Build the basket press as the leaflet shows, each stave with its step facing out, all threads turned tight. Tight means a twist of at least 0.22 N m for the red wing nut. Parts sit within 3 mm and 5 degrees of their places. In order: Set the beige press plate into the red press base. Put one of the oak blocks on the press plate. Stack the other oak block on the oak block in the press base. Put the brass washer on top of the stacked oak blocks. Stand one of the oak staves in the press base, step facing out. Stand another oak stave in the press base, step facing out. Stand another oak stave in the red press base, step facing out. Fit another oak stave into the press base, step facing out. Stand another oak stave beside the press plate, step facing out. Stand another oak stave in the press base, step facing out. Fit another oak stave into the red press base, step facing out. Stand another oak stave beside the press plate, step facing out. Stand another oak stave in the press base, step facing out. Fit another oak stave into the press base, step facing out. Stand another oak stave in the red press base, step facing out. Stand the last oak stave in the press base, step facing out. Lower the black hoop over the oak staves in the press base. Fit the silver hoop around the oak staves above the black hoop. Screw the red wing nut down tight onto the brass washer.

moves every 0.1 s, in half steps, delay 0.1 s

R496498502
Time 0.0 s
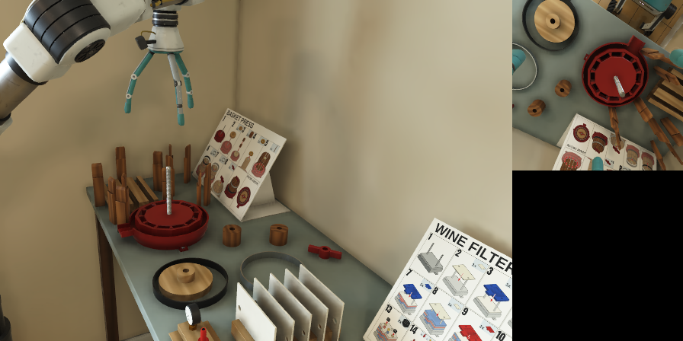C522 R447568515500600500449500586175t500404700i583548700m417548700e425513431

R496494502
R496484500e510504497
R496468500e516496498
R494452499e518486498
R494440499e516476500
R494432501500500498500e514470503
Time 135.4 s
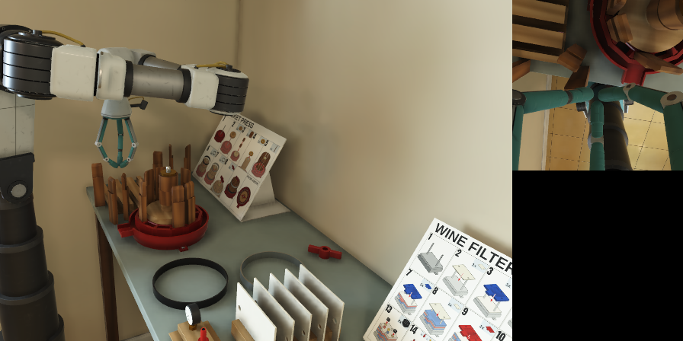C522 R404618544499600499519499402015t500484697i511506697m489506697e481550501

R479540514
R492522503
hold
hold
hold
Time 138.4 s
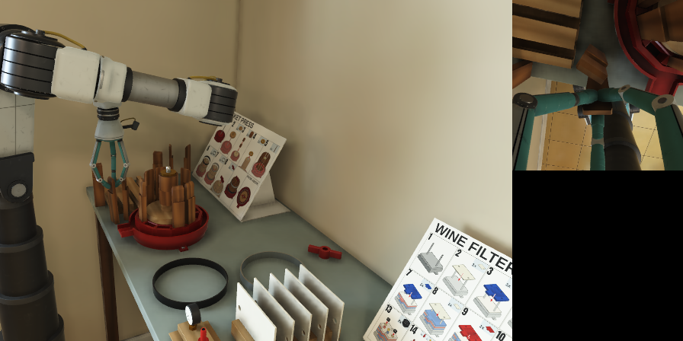C522 R399635548500600500520500402004t500495698i504502699m488507699e476559506

R504410456498494500500
R508392440498490500500
R513382431498486502500
R517380427498486502500
R526380432496484502500
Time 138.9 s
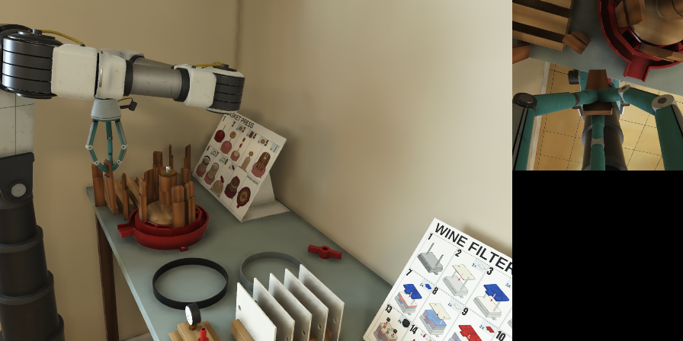C522 R401616538500600499526500404004t500495698i504502699m488507699e480550502

R538380439496484502500e532426433
R553382449496482502500
R564384458496482502500
R576388465496482502500e530444392
R585396472496482502500e525434380
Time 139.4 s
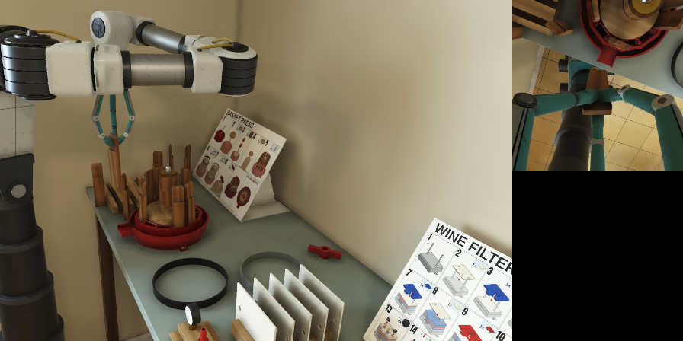C522 R411592527498600498538498407004t500495698i504502699m488507699e487536488

R595422477496482502500e520452375
R598460479498484500500e516482375
R578524483498486500500e512524399
R551580489498490500500e507550426
R523620494
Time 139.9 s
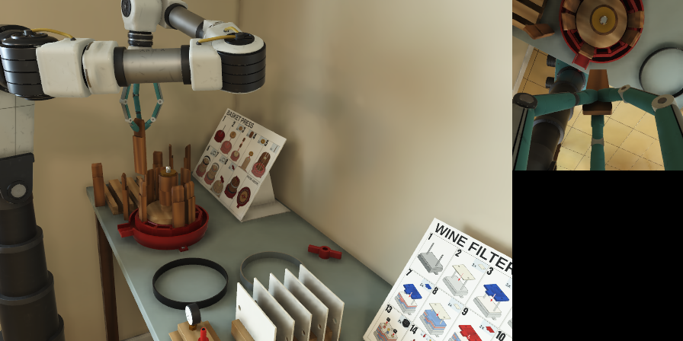C522 R430583522497600496548498412004t500495698i504502699m488507699e491529465

R506634499
R498636500
R494630499
R494606499
R496580500e498532478
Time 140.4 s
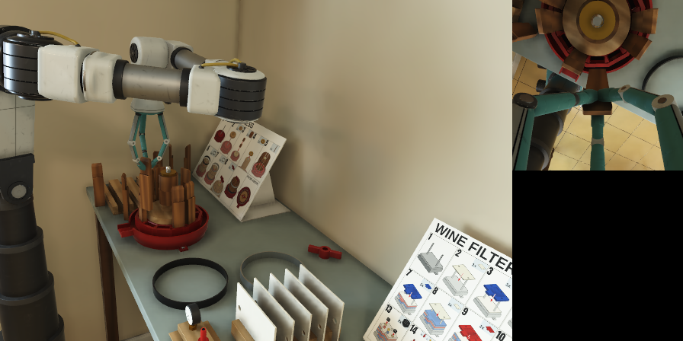C522 R432610521497600495549497413004t500495698i504502699m488507699e492542460

R496546500
hold
hold
hold
hold
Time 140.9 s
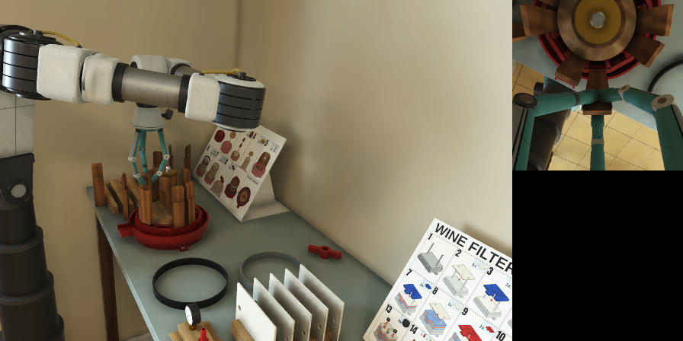C522 R432618521498600495549497413004t500495698i504502699m488507699e491547459

R498498502
R499500506
R503502510
R503502512
R503502512
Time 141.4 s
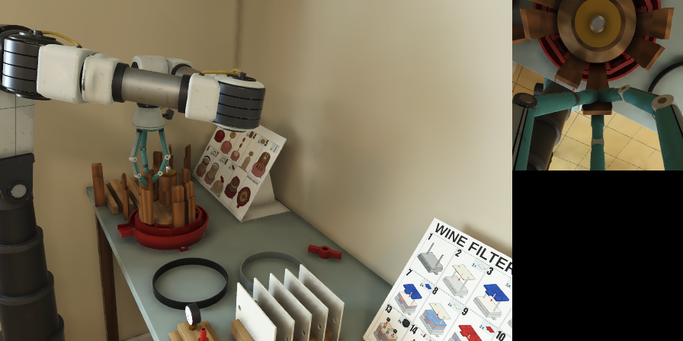C522 R432619522498600495549497413004t500495698i504502699m488507699e491547459

R503502512500502500500
R503504510
R501506508
R499510506
R498512502
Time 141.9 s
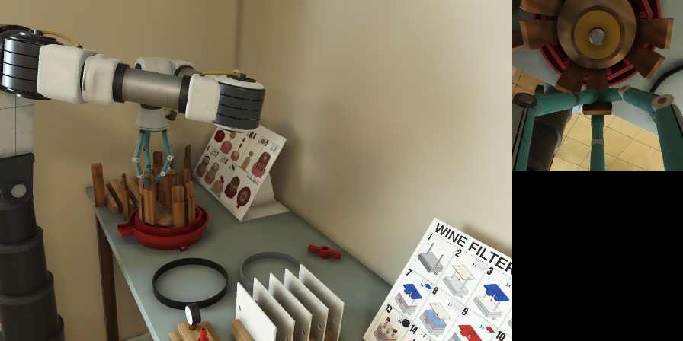C522 R434620524497600495549497413004t500495698i504502699m488507699e491547460

R498512500
R498512500
R498512500
R496512498
R496514498
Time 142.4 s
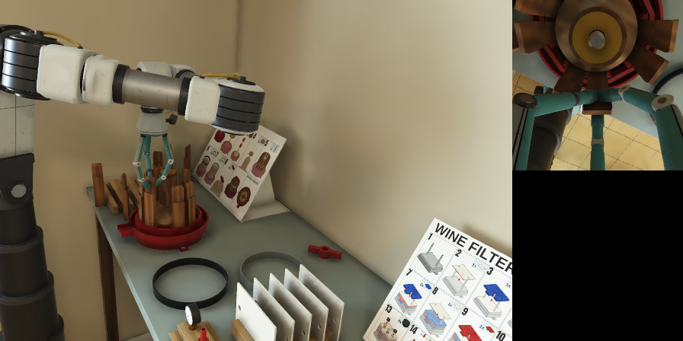C522 R434623525497600495549497413004t500495698i504502699m488507699e491549460

R496514498
R498514498
R498512500
R498512500
R496512500
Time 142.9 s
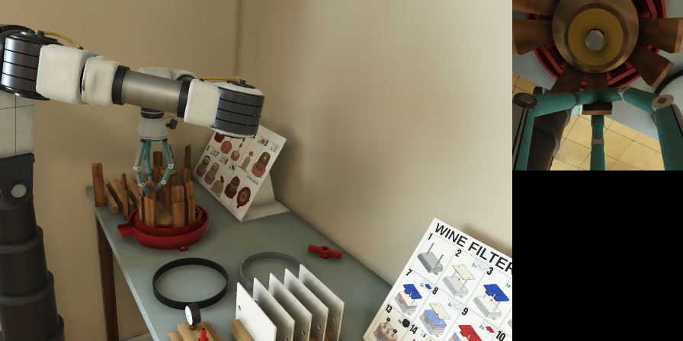C522 R434626524497600495549497413004t500495698i504502699m488507699e491550459

R496510500
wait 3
Rt500508497i489494495m512493495
Rt500503499i496498499m504498499
Rt500499500i501500500m499500500
Rt500499500i501501500m499500500
Rt500498500i502501500m499501500
Rt500498500i502501500m499501500
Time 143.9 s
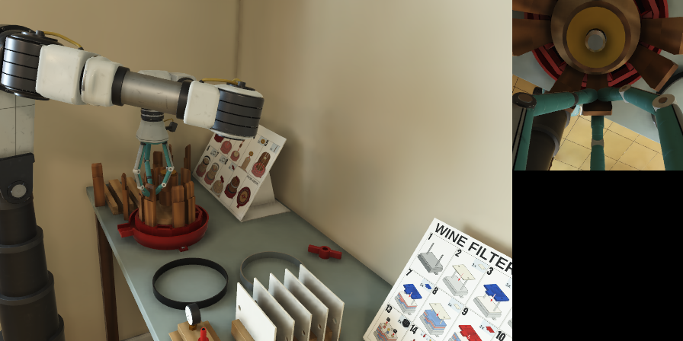C522 R434628524497600495549497413008t500493699i506503699m485508700e490551459

Rt500493500i506504500m496503500
Rt500492501i508505500m495503500
Rt500493501m497501500
Rm501499500
R496494500m503498500
R496470500m504498500
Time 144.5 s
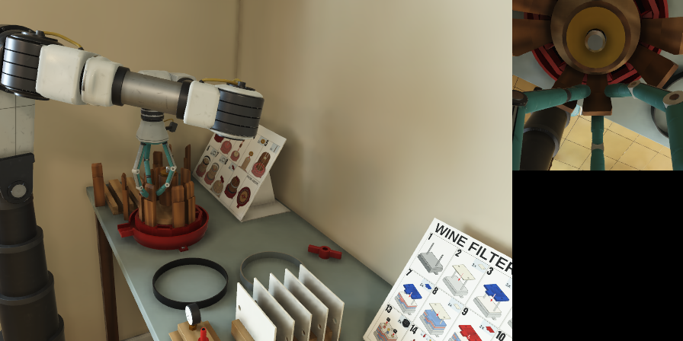C522 R434628524497600495549497413024t500483700i514508699m481511700e490551459

R491442505500496500500t500496500i503502500m500501500
R473428528502476500500t500495500i504503500m498501500
R451432554504450500500
R429456576504422500500t500499500e489484619
R417480589504402500500e481492633
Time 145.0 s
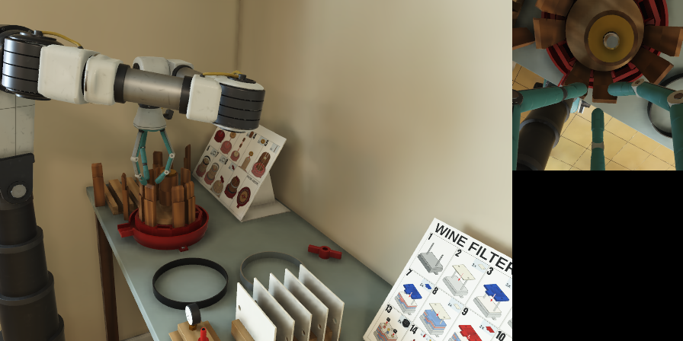C522 R431619528498600496558498418030t500479700i518511699m482510700e491548465

R413498592504392500500e473498632
R413506592506388501500
R413512592506392501500
R417522589504400500500
R435538568504424500500
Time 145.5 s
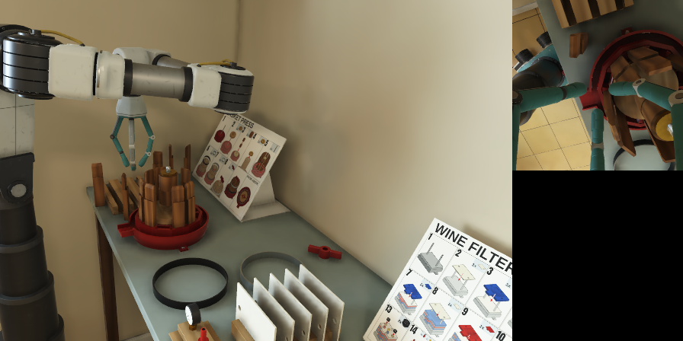C522 R414617546500600498598500478030t500479700i519511699m482510700e484547494

R458550542502450500500
R478542518
R491524505502490500500
hold
hold
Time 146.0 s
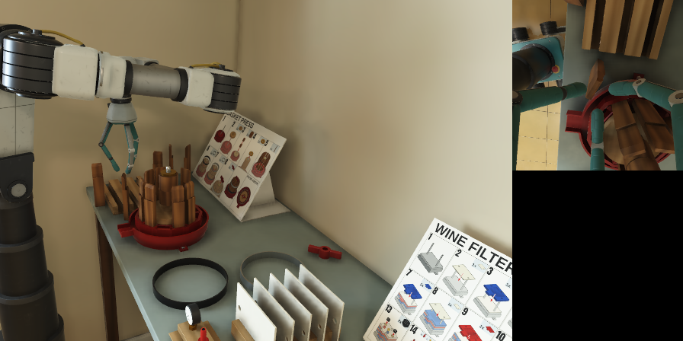C522 R406625556500600499599500514030t500479700i519511699m482510700e478551506

hold
R496518500500502500500
R496538502498504500500
R496554502
R496554502
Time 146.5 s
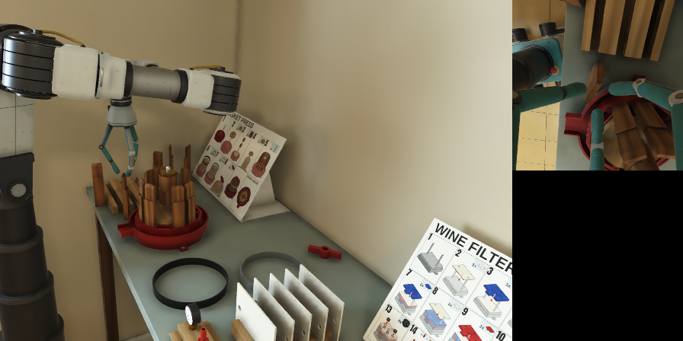C522 R406628556500600499599500514030t500479700i519511699m482510700e478553505

R498538500
hold
R498506500500500498500
Rt500503500i498499500m503498500
Rt500505500i496498500m505497500
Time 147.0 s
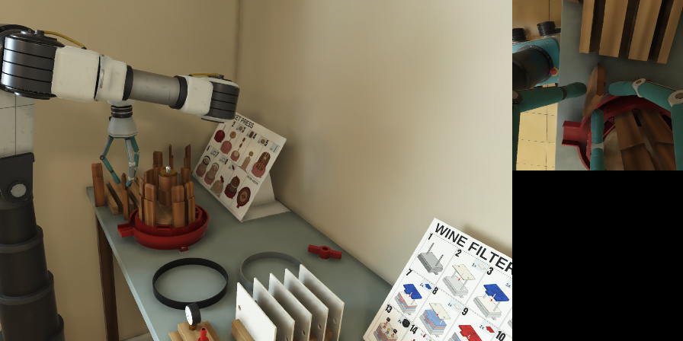C522 R406635556500600498599500513030t500479700i519511699m482510700e477557505

Rt500505500
Rt500505500i496498500m505497500
Rt500505500i496497500m505497500
Rt500505500m505497500
Rt500505500i496498500m505497500
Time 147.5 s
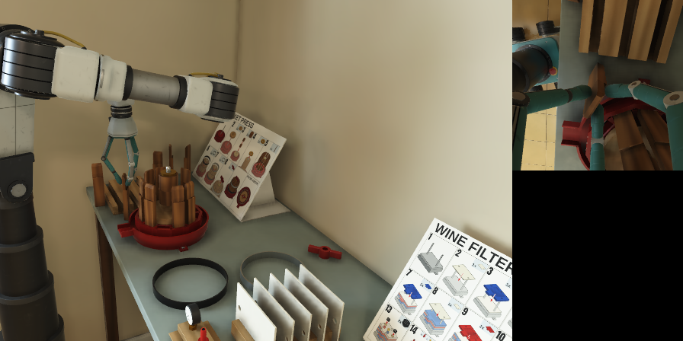C522 R406635556501600498599499513016t500486700i513508699m489506700e477557506

Rt500500499i496497500m500500499
Ri496497500
Rt500500499i496496500
Rt500501500i495497500
Ri498498499m502498500
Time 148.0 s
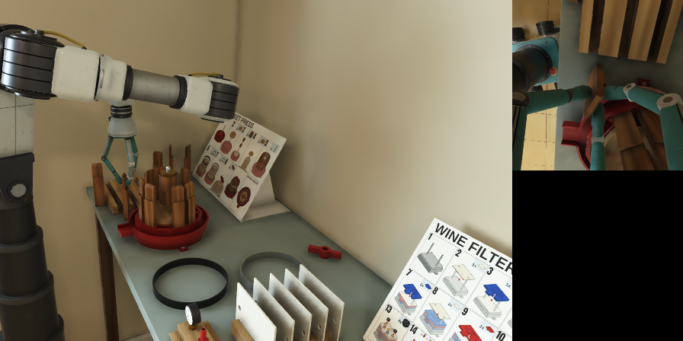C522 R406635556501600498599499513012t500486699i509506700m490506699e477557506

Rt500507497i493495496m508495497
Rt500512496i489492494m513492495
R496492500t500513495i488491494m512492494
R496464500t500513496i489490495m509492496
R496428500
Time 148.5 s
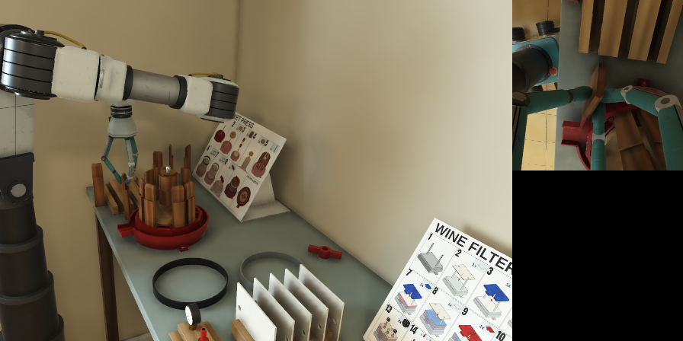C522 R406635556501600498599500513005t500487699i505505698m495505698e477557506

R498392502t500512496i490490495m508492496
R496370500m508491496
R496358500
R496352500i491489495
R498352498
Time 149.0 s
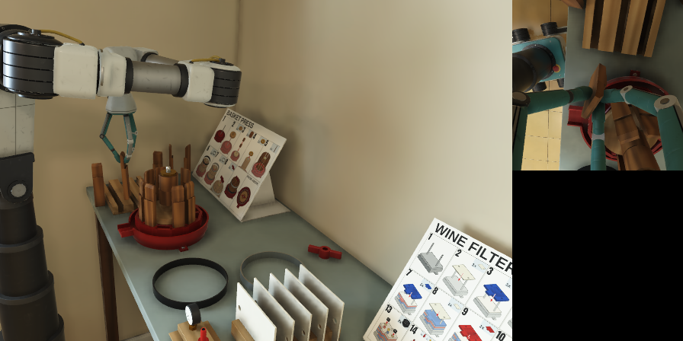C522 R406615556501600499599500513005t500487699i504504698m495504698e478546507

R504352496
R523358492500502502500e513406473
R545368486500504502500i492488495m507490496e526398442
R578394479500506502500e536418413
R605422470500508502500e542458393
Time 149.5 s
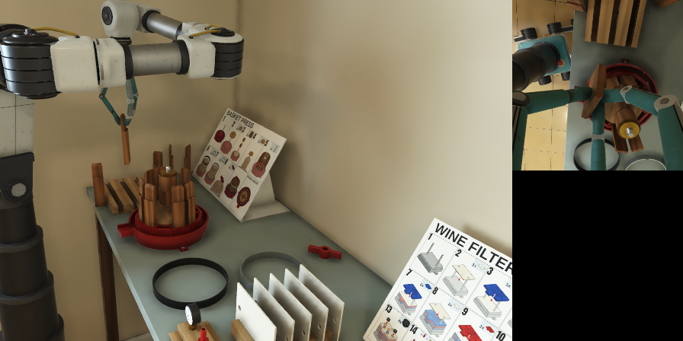C522 R409586555500600499599500512005t500487699i505504698m495504698e480528505

R624456465500508502500e548494378
R634480462500508502500
R638498461500508502500i493488496m506491497
R638506461500508502500
R636518461500508500500
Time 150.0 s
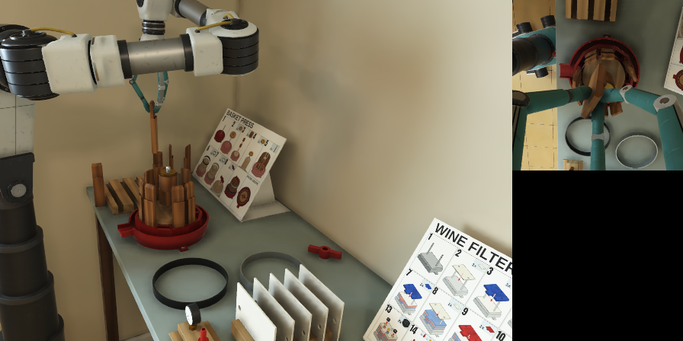C522 R434576549498600499600502507005t500487699i505503698m495504698e489524482

R630532462500508500500
R616560467500506500500
R597586473500506500500m505491496
R566612480e502544434
R539628488500504500500
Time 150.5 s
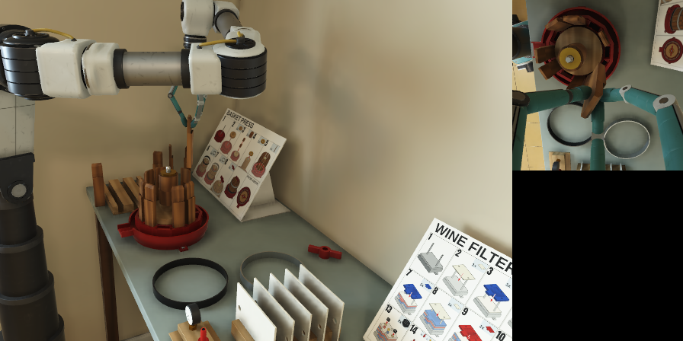C522 R461585541496600500600504501005t500486699i505503699m495503698e492532460

R517636494t500514495i494488495m504491497
R504634498
R498612498
R496584498
R496548500
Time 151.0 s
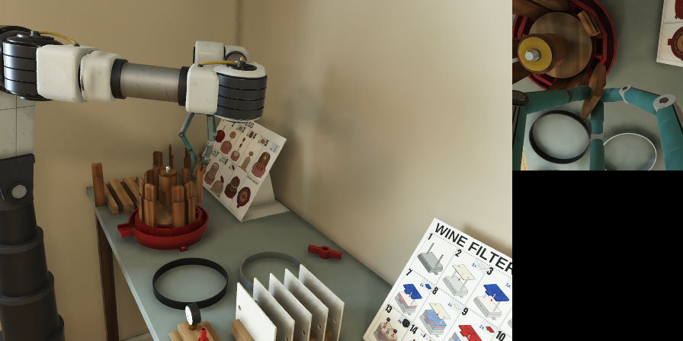C522 R466612540496600499600504500005t500486699i505503698m494503698e492542455

R496522500
hold
hold
hold
R496498500
R492500499
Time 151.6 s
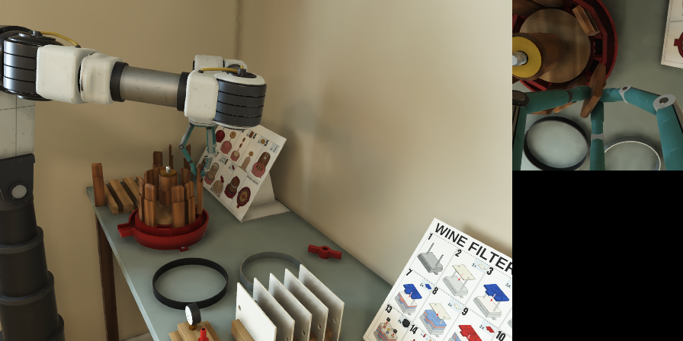C522 R466618540496600500600504500005t500486699i505503698m494503698e491544454

R488502499
R484502498
R484502498
R484504498500498500500
R486506497
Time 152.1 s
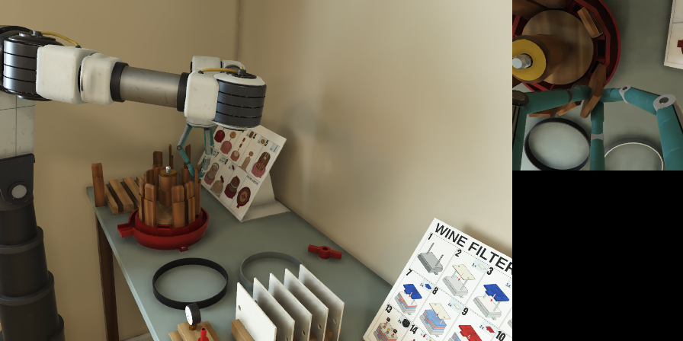C522 R464619539496600500600504500005t500486699i505503698m494503698e491545455

R490508497
R494508499
R496510500
R496510502i495489496m503491497
R496512502
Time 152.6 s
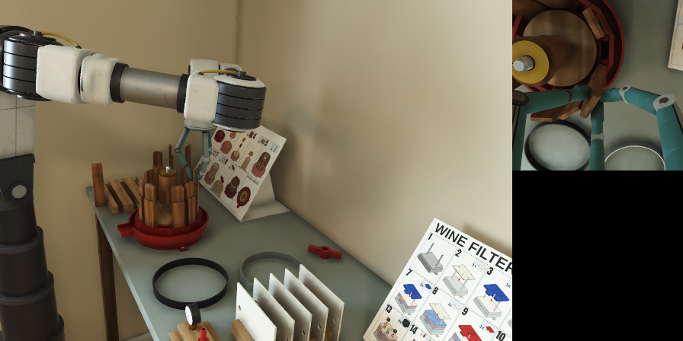C522 R463622539496600499600504500005t500486699i505503698m494503698e491546455

R496512502
R496512502
R496510502
R496510502
R496510500
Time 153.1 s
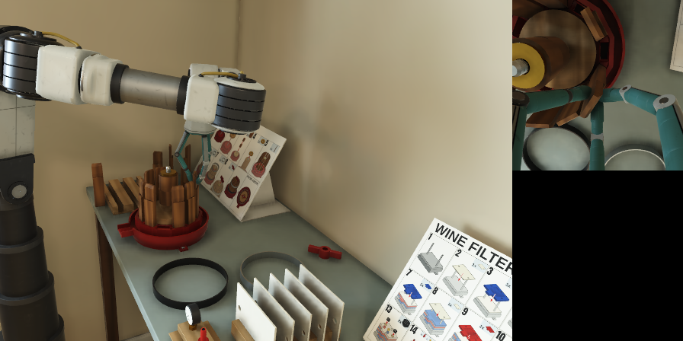C522 R463624539496600499600504500005t500486699i505503698m494503698e491547455

R496512500
R496512502
R498512502
R496510502t500515494
R496506502
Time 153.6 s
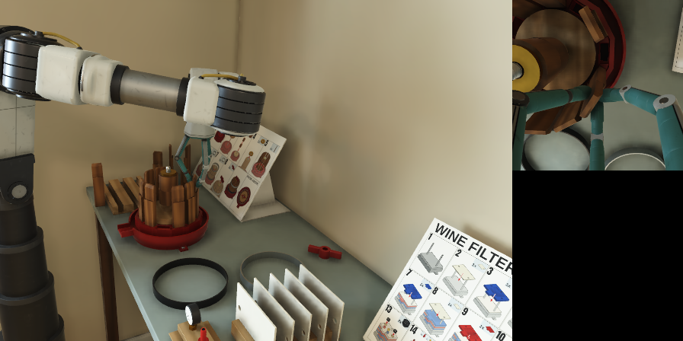C522 R463627540496600499600504500005t500486699i505503698m494503698e491548455

R496502500
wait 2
Rt500512496i496492497m502493498
Rt500504499i499497499m501498499
Rt500499500i501500500m499500500
Rt500499500i501500500m499500500
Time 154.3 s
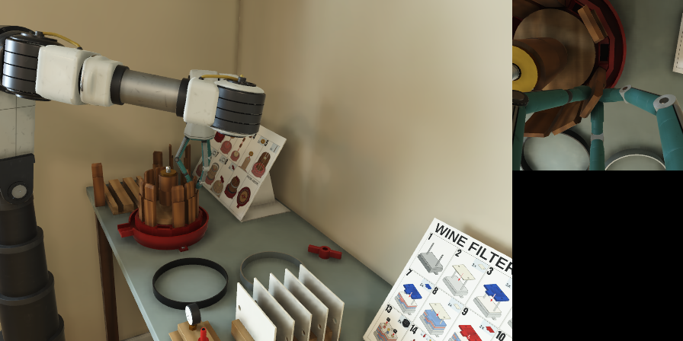C522 R463628540496600500600504500005t500486699i505503698m494503698e491548455

Rt500499500i502501500m498501500
Rt500498500i502501500m497501500
Ri503501500m497501500
hold
R496494502i506503500m496503501
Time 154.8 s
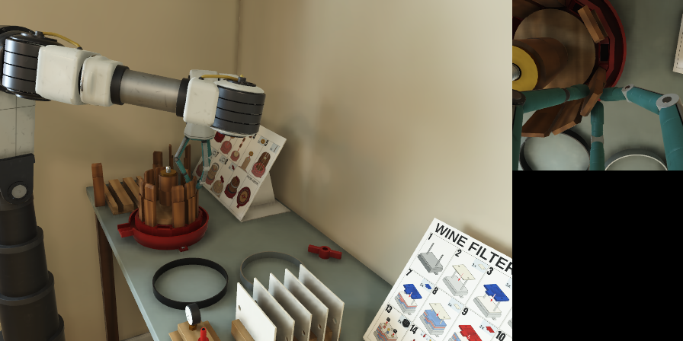C522 R463628540496600500600504500013t500482699i508505699m490505698e491548455

R496466502i506503501m496503501
R491438509t500499500i507504501m494504501
R475424536500496498500t500497501i506504501m494504501e502472538
R454432566500492498500t500497500e501476576
R437458596500488498500t500498500e496484610
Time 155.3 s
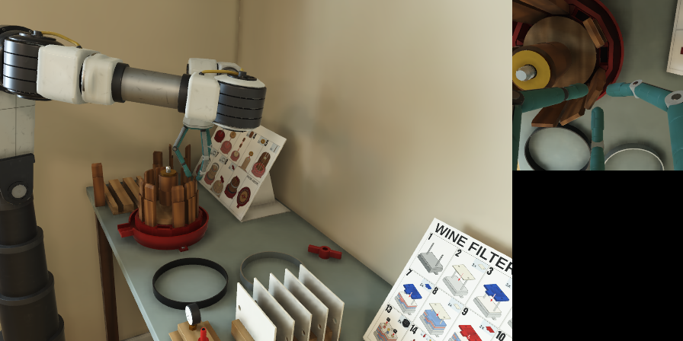C522 R461619542496600500600504501027t500480700i517510700m483510699e491546457

R427480612500486498500
R423494617500486498500
R418500619500484498500
R418502619500482498500
R420502619502480498500
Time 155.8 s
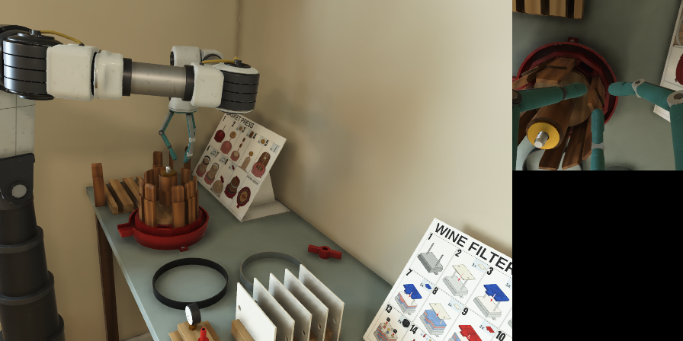C522 R447616565497600499599503511030t500479699i518511700m482511699e488544484

R420502619502480498500
R420502619502482496500
R420502619502482496500
R420504619502482496500
R421508617502484498500
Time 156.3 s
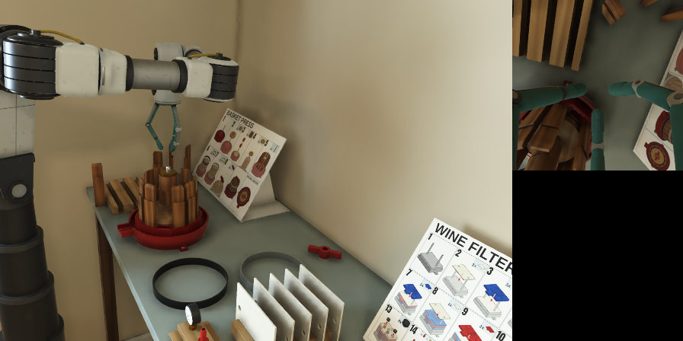C522 R431617590499600499597501525030t500479699i518511700m482511699e476545511

R423514611502486498500
R440534587502490498500
R458550558
R479544528502496500500
R491524511502498500500
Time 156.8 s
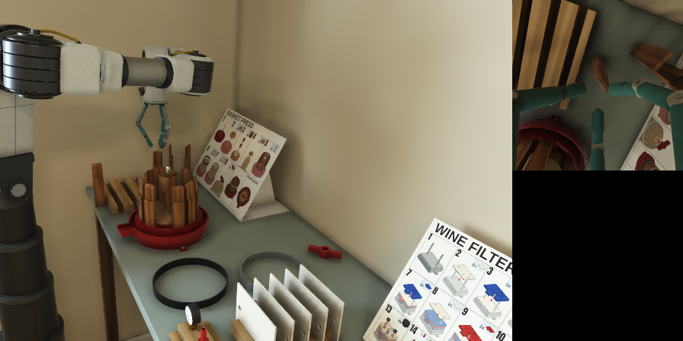C522 R419623609500600499595500532030t500479699i518511700m482511699e460547530

hold
hold
hold
R496518500500498500500
R496538498500496500500
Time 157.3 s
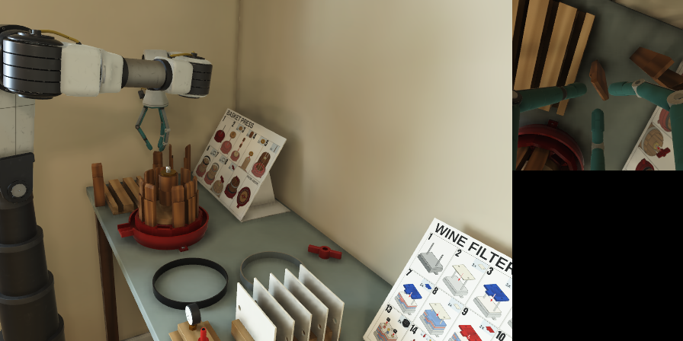C522 R419625610500600499594500533030t500479699i518511700m482511699e459548531

R496554498
R498554498t500502500i497498500m502498500
R498538500t500504500i495497500m504497500
Rt500504500
Rt500504500i495497500m504498500
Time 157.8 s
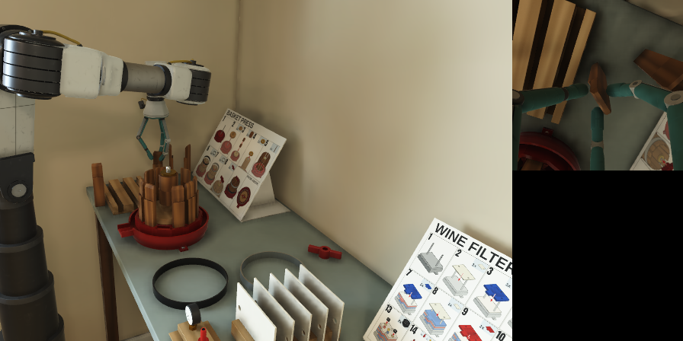C522 R419635610500600499594500535023t500482699i514509700m485508699e458553530

R496500500t500504500i495497500m504498500
Rt500504500i495497500m504498500
Rt500504500i499499500m505498500
Rt500505500m501500500
Rt500505500m500501500
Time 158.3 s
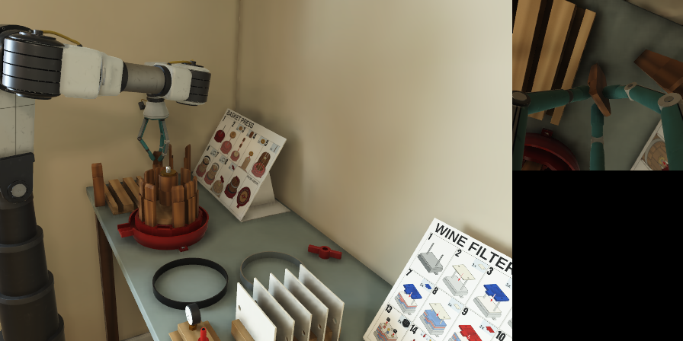C522 R419635610500600499594500535013t500487699i511507700m489506700e458553530

Rt500501500
Rt500503498i491494496m507496497
Rt500508497i485491494m513492495
R496494500t500512495i481489492m517491493
R496468498500506500500m513496495
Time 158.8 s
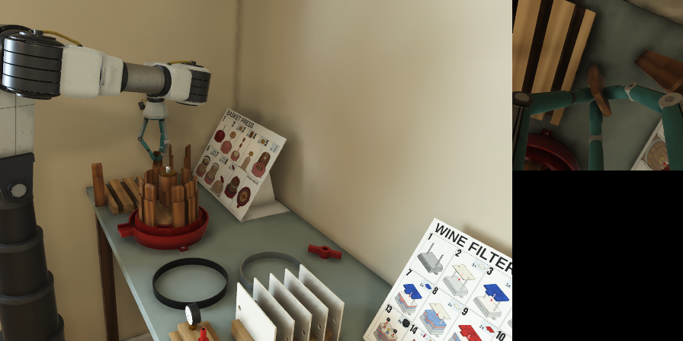C522 R419635610500600499594500535006t500491699i510507700m493501698e458553530

R495436491500512498500i482487492m511500497
R490404475500526498500t500508497i485487493m511501497
R482390454500540498500i485486493m512502497
R473400423500552498500i485485493
R463422400500562496500
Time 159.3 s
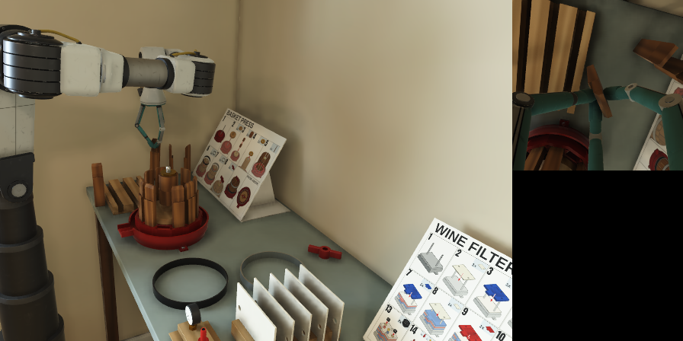C522 R417621605501600500598499520005t500493698i510507700m494501697e461547529

R459452380500570496500m512503497
R458474369500574496500
R463486364500578496500
R469492360500580498500i482490492m511495495
R483492360500580498500
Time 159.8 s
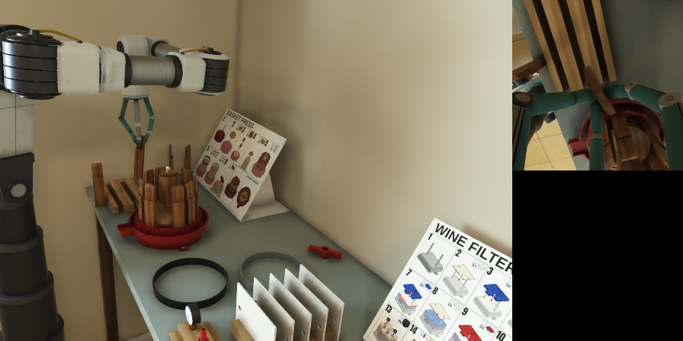C522 R410612580504600501595497470005t500493698i512506700m495502698e470543519

R497492359500578498500
R517492363500574496500
R531494366500568496500
R540506377500558496500i485488493m513497495
R541520389500548498500
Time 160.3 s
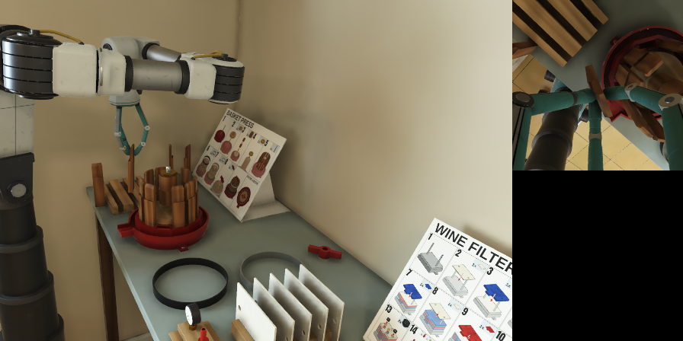C522 R412611552506600500568496426005t500493698i510508700m494500697e480545504

R529534422500534498500
R514542457500520500500
R503532484
R498518498i485487493m513498496
hold
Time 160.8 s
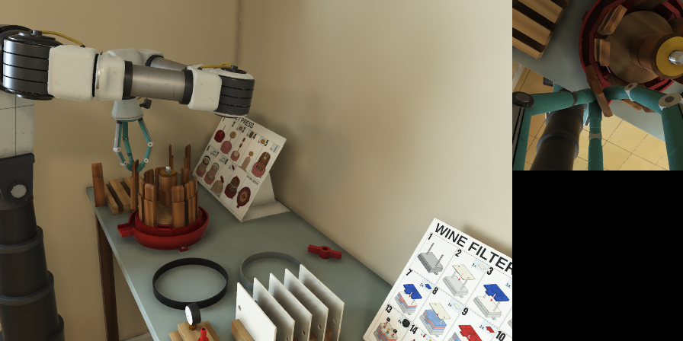C522 R418618539506600500552497415005t500493698i510507700m494500697e486549490

hold
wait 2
R500498500
R506500499500498500500
R510500499500496500500
R510502497500494500500t500509497i485487493m513499495
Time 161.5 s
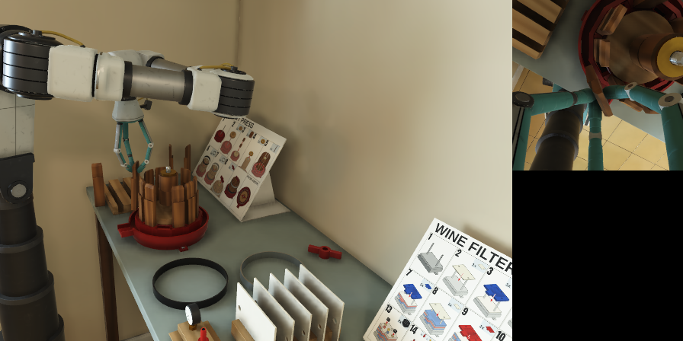C522 R418618540506600500552497415005t500493698i511507700m495500697e486549489

R510502497500494498500
R510502497500494498500
R512500499500494500500
R512500499500494500500
R510500499500494500500
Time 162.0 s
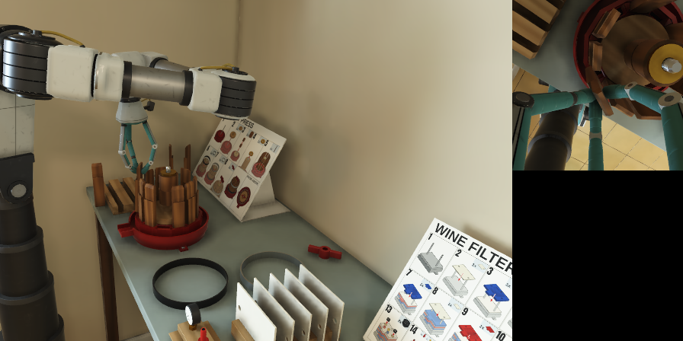C522 R421619539506600500556496417004t500493698i511506700m495500697e487549486

R508502497
R506506499
R502510498
R500512500
R496512500
